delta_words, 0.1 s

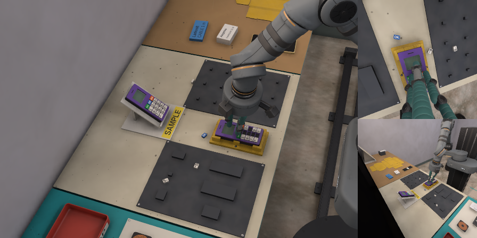R 98 993 812, -5 98 20, -17 -21 96, 25. Camera 1830, -5 76 65, 100 7 0

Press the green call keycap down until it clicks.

R down 12 away 3 tipaway 0 open 1
